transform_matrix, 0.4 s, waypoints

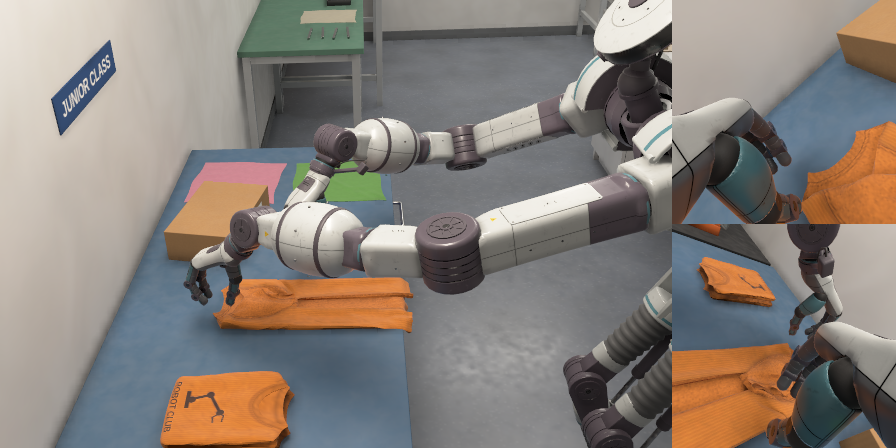R 823 -120 935, 5 6 -100, 73 68 8, 39, tips 21 28 153, 30 87 154, 6 87 155. L 1021 39 890, 4 -1 -100, -96 28 -4, 38, tips 21 -29 153, 30 -87 154, 6 -87 155. Base. Camera 687 1425 1892, 3 -86 -51, -100 -2 -4
right matrix: -0.684 0.728 0.047 0.823 0.729 0.682 0.064 -0.120 0.014 0.078 -0.997 0.935; gripper: 0.039; thumb: 0.021 0.028 0.153; index: 0.030 0.087 0.154; middle: 0.006 0.087 0.155
left matrix: -0.282 -0.959 0.043 1.021 -0.960 0.281 -0.011 0.039 -0.001 -0.044 -0.999 0.890; gripper: 0.038; thumb: 0.021 -0.029 0.153; index: 0.030 -0.087 0.154; middle: 0.006 -0.087 0.155
base: 0.000 0.000 0.000

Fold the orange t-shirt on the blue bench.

right matrix: -0.311 0.949 0.042 0.980 0.950 0.311 0.018 -0.126 0.005 0.045 -0.999 0.900; thumb: 0.022 0.029 0.153
left matrix: -0.255 -0.966 0.037 1.023 -0.967 0.255 -0.012 0.038 0.002 -0.039 -0.999 0.882; thumb: 0.022 -0.028 0.154
